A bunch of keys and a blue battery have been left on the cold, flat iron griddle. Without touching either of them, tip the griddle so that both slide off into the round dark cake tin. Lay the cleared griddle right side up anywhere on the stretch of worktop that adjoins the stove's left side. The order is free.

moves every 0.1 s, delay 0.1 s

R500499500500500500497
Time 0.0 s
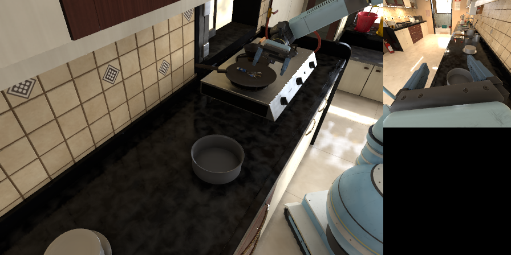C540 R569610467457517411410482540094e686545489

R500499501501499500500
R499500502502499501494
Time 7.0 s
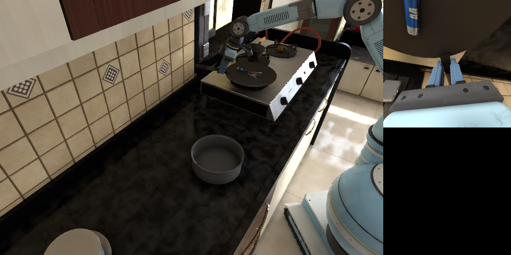C540 R537656545469595503490500400020e653566500

R500499479500485493500
R501499477500483493500
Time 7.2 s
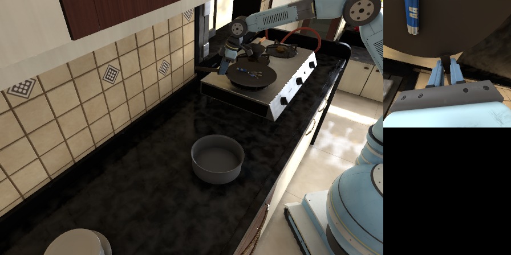C540 R537656541473596500500500400020e652567500

R503499477501482493500
R504499476501482492500
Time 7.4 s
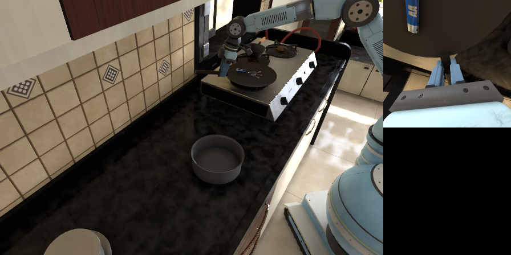C540 R538656536478598497513500401020e651568500

R506499476502482492500
R508499477502482493500
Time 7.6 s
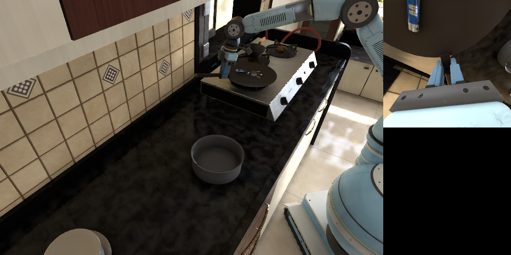C540 R539656531484599496526500403020e650569500

R510499478503482493500
R510499479503482493500
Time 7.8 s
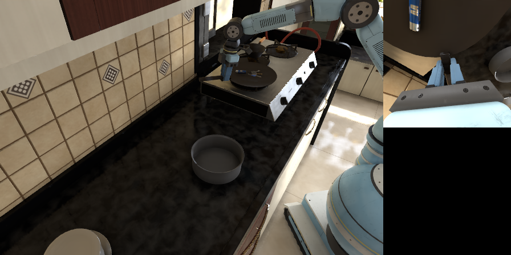C540 R540656526490599496539500408020e649569499

R511499479504482493500e499498487
R513499481505483493500
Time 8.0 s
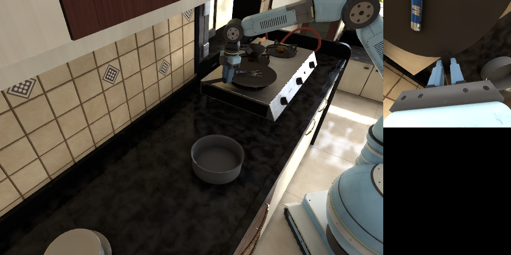C540 R543656522496600497551500414020e649569497

R515499481505483494500
R516499483505482494500
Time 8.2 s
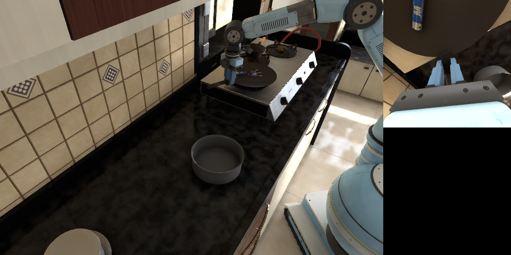C540 R545656518501600501562500421020e649568494

R517498483505482494500
R518498484506483495500
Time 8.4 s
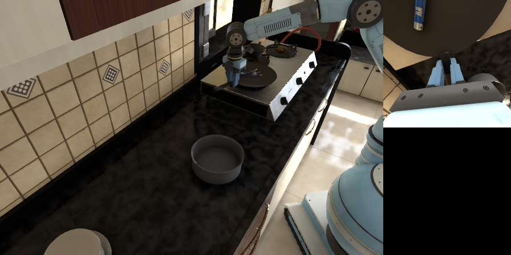C540 R549656515505600505572500431020e650566492

R519498485506483496500
R519498487506482496500
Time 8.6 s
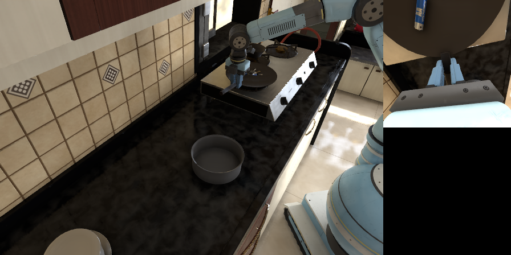C540 R553656511507599510580500440020e652564490

R520498489507482496500
R521498490507482496500
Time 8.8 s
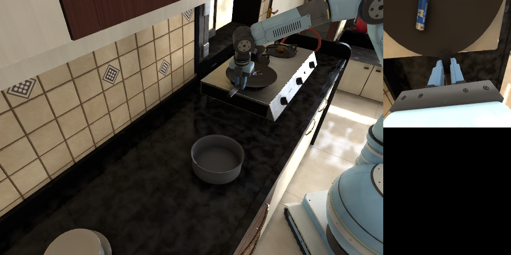C540 R557656509508598515588500452020e655562488

R522498491507482497500
R522498492507483497500
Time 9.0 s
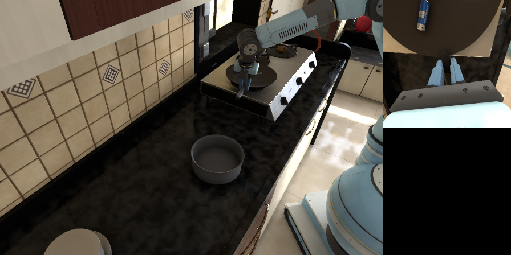C540 R561656507508597521593500464020e658559485

R523498493508483498500
R523498495508482499500
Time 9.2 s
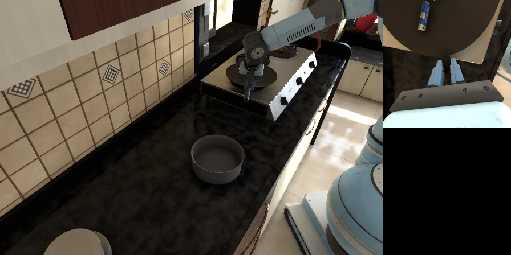C540 R566656505507596528597500476020e662556483

R523498497508482499500
R523497499508483499500
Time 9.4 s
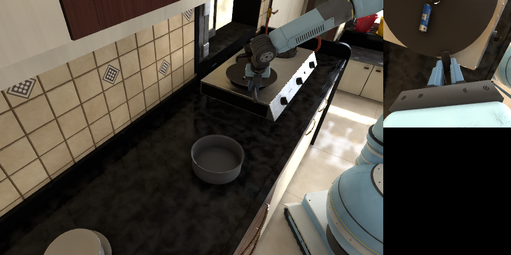C540 R571656504503594534599500490020e667553481

R523497500507483500500
R523497501507483501500
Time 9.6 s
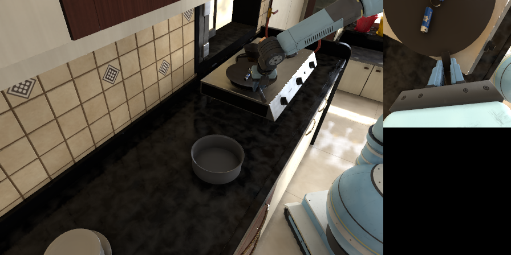C540 R576656504499592540600500503020e672550480

R523497502508482501500
R523498503508482501500
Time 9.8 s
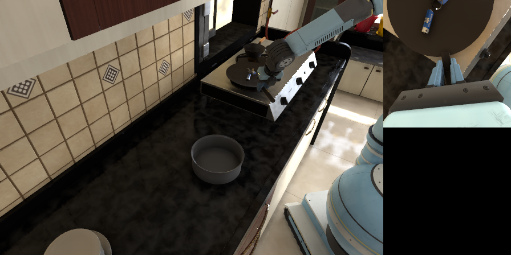C540 R580656505493590544599500516020e678547478

R523498506507482502500
R522497508507482503500
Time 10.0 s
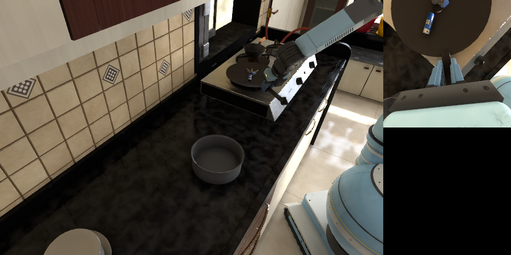C540 R585656506486587548596500529020e685544477

R521497511507483503500
R519497512507483503500
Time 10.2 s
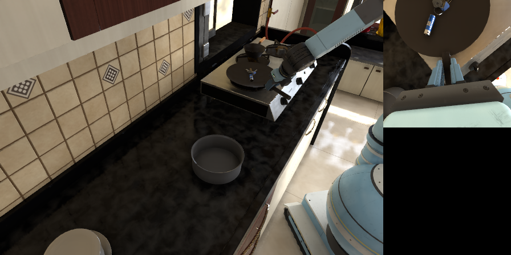C540 R590655508477584550591500541020e692542476

R518497513507482504500
R518497514506482504500
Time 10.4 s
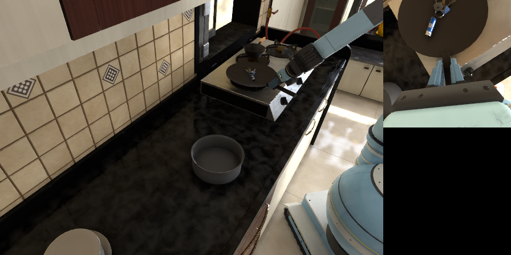C540 R594655510469580551585500553020e698540476

R516497513506484505500
R513497512506487505514
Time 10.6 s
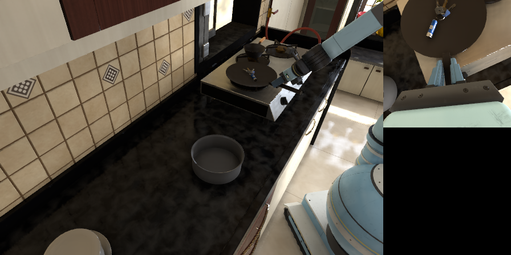C540 R597655513460577549577500563020e704538475

R508497509505490505500
R504497506505494505500
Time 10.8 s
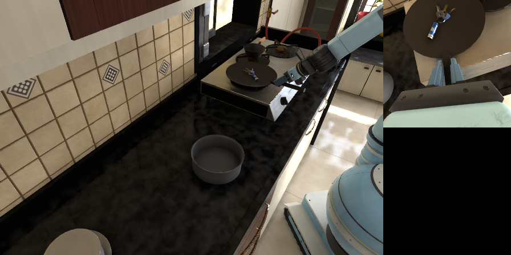C540 R600654516452573549571500570020e709537475

R500497505505497505500
R497496504504499504500
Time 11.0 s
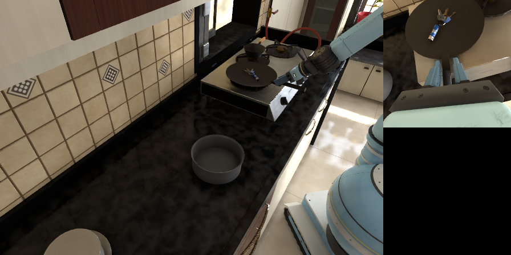C540 R600654517448570549569500573034e711537475

R495497504503500503500
R495497503502500502500
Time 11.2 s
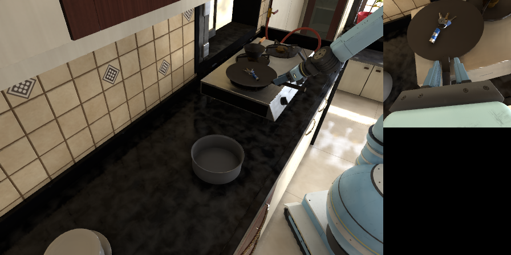C540 R600653518446567551568500573034e711537475

hold
hold
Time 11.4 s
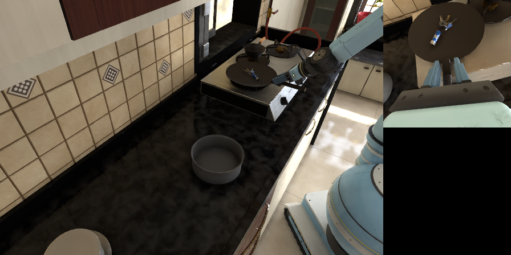C540 R598653519445566552568500573034e710537475

R500498500
hold
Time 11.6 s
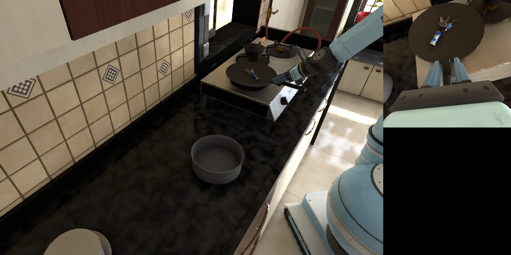C540 R598653519445565552568500573034e710537475

hold
R499500500500501500497
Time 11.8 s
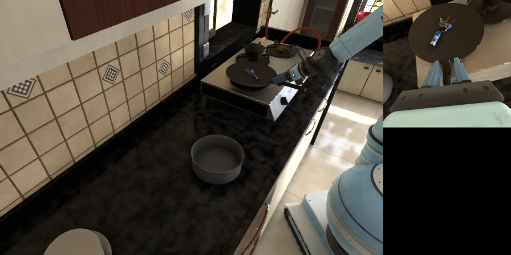C540 R598653519445565552568500573034e710537475

R498500501501501501496
R496501502501501501500
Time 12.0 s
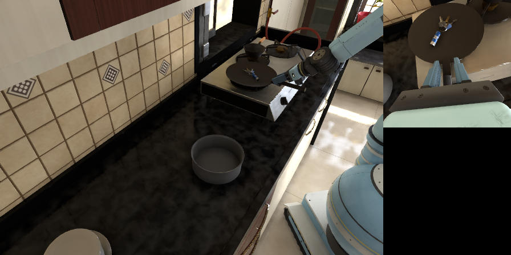C540 R598653519445565552569500572031e710537475

R495501502500502501500
R495501502
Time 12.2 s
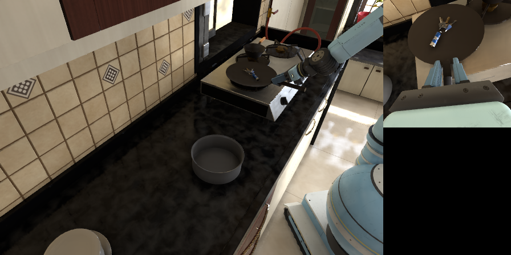C540 R597654519445565553569500572030e708538475

R497500501501501500500
R499499501501501500500
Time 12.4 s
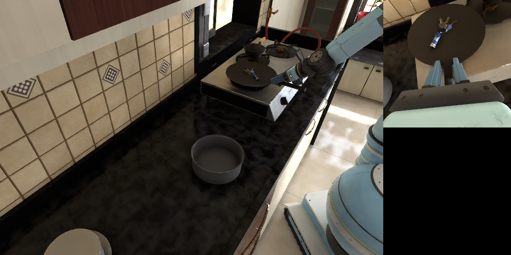C540 R596654520445564554570500571030e707538476

hold
hold
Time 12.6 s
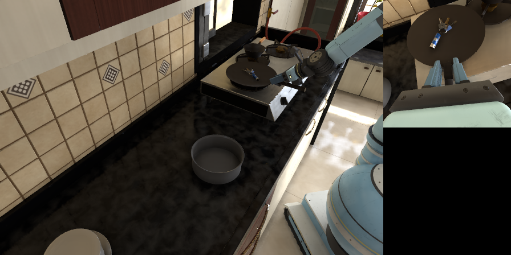C540 R596654520446564554571500571030e706538476

R500499499500500500470
hold
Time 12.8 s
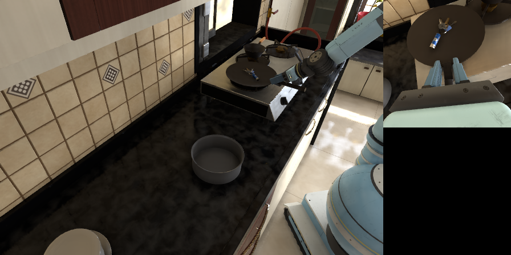C540 R596654520446564554571500571030e706538476

hold
R500499500
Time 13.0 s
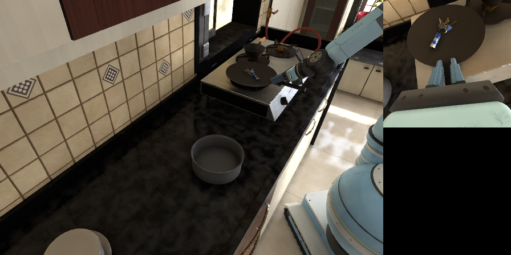C540 R596654520446564554571500571020e706538476

hold
R500498500501500501500
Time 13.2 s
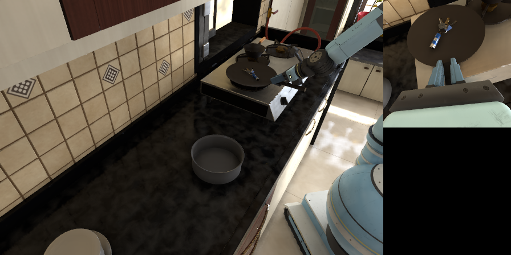C540 R596654520446564554571500571020e706538476

R500497501503500503500
R499495501503500504500
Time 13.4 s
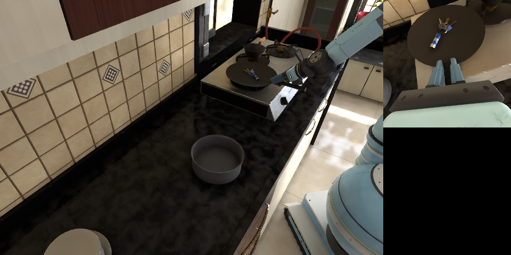C540 R596654520445563555571500571020e706538476

R499493500503500503500
R500490500
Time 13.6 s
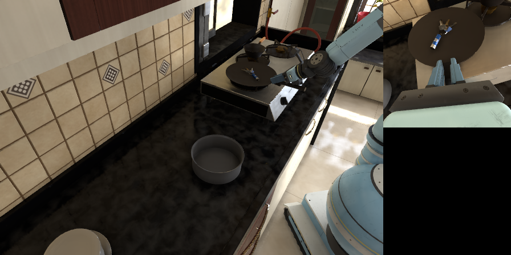C540 R596654520444562556571500571020e706538476

R500487500
R500485500
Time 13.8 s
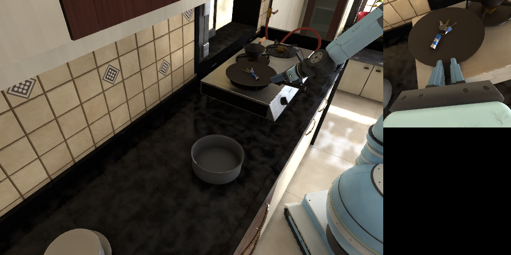C540 R596653520445563555571500571020e706538476

R500485499
R501485498
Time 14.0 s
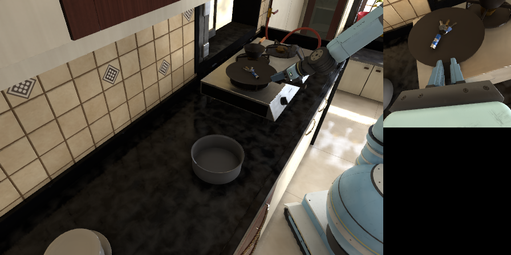C540 R596651520445563555571500571020e708538476

R501488499
R500491499
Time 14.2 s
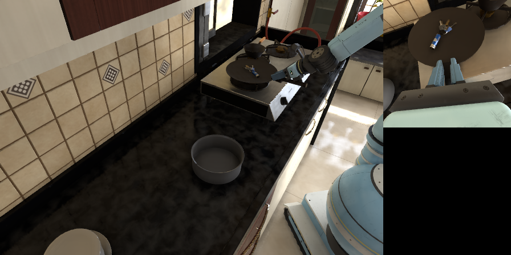C540 R596649520445563555571500571020e710537475

hold
R500494499503500503500
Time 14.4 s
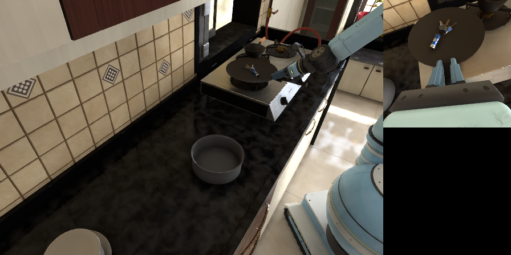C540 R596649520445562555571500571020e710537475

hold
R501495500504500504500
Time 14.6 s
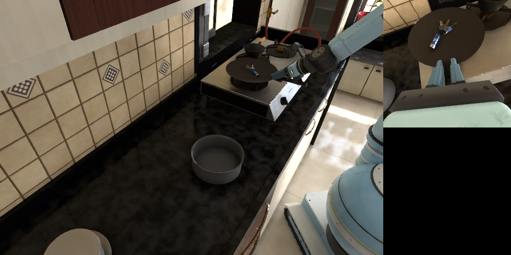C540 R596649520444562555571500571020e710537475

hold
hold
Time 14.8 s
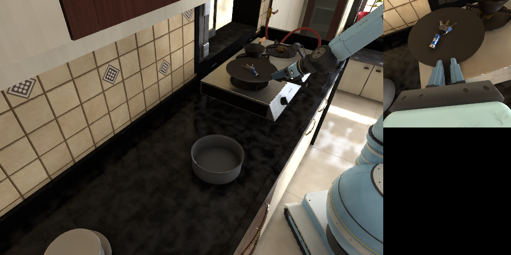C540 R596649520444561556570500571020e710537475

hold
hold
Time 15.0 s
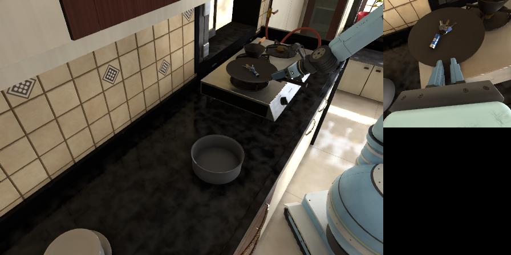C540 R596649520444561555570500571020e710537475

hold
R500493500
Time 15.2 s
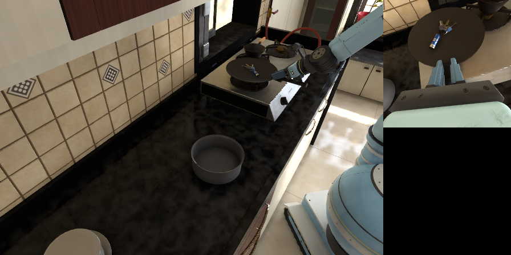C540 R596649520444561556570500571020e710537475

hold
hold
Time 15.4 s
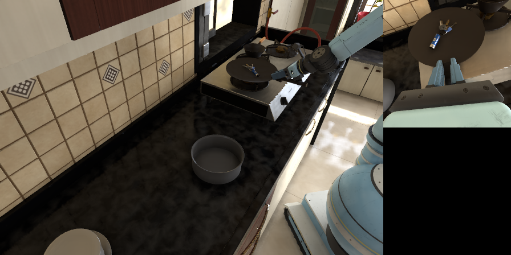C540 R596648520444561556570500571020e710537475

hold
hold
R500495499504501502500
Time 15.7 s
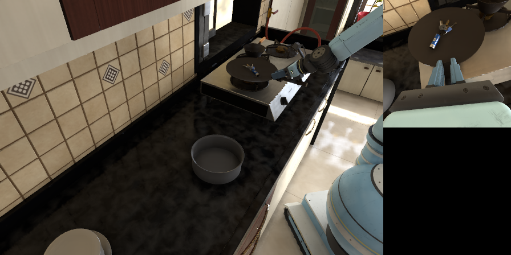C540 R596648520444561556570500571020e710537475

R500495498
R499495496504500503500
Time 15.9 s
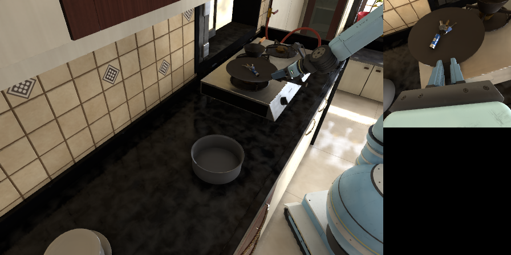C540 R596648520444561556571500571020e710537475

R499495494
R499496491503499502500
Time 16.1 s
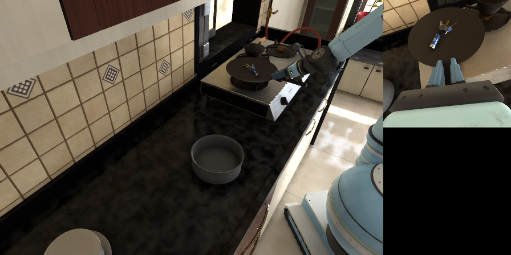C540 R596648520444561557571499570020e710537475

R499496487
R498495484503499503500
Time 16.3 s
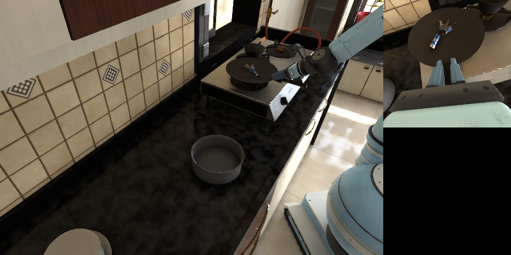C540 R596649518444561557571499571020e710537475

R497495480
R497496478503499503500
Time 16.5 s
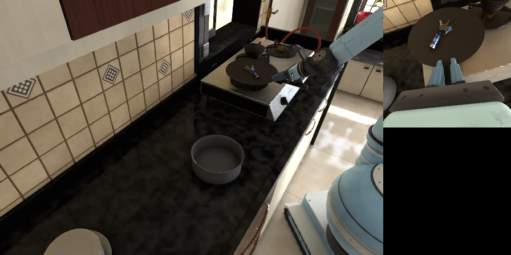C540 R595649515444561556570499571020e709537474

R496496474503498503500
R495495470
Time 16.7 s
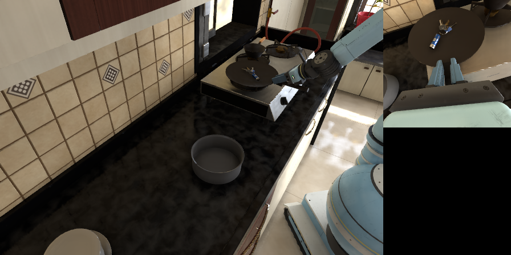C540 R594649510444560556570499571020e709537474

R495496467502498502500
R494496465501498502500
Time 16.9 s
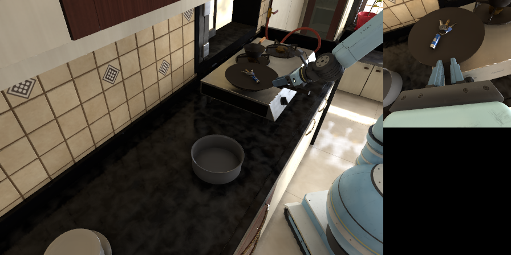C540 R593649504443560556569499572020e708538473

R494496464502497503500
R494495462502498504500
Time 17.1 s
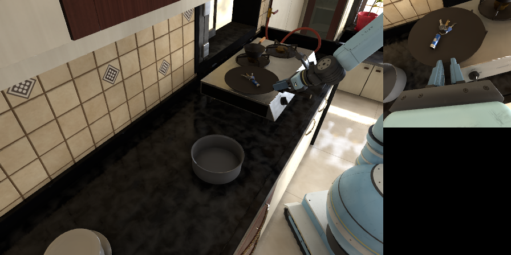C540 R592649497443562554568499573020e707538472

R494496460502498504500e493501491
R494497461502497503500e492502490
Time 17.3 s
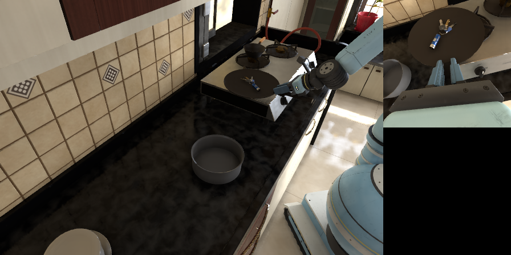C540 R591649489442561553567500574020e706538471

R494497460e490502491
R494496461502498503500e489503492
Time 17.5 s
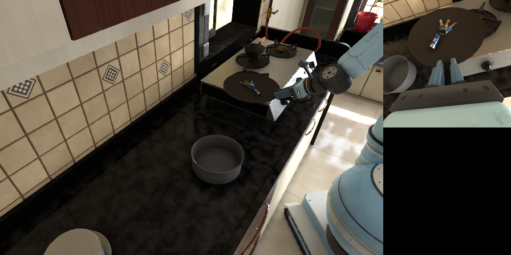C540 R589649480441561552566500575020e704538469

R493496461502498503500e488503492
R493498462502497503500e488503491
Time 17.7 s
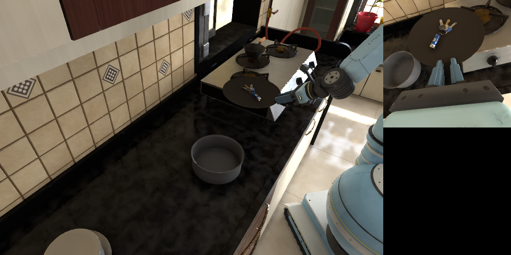C540 R588649472440561552566500576020e702539467

R494498462502497503500
R495499464
